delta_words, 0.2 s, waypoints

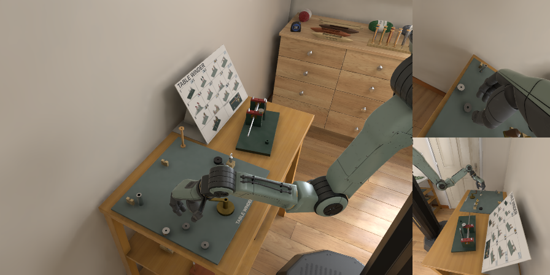R -80 900 636, 1 100 0, -80 1 60, 34, tips 20 30 149, 31 82 150, 9 83 150, -13 48 79. Base. Camera 976, -1 66 75, 100 2 0

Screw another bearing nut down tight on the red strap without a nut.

R left 5 down 11 near 6 open 1t500500500m500500500r500501500 B500500500
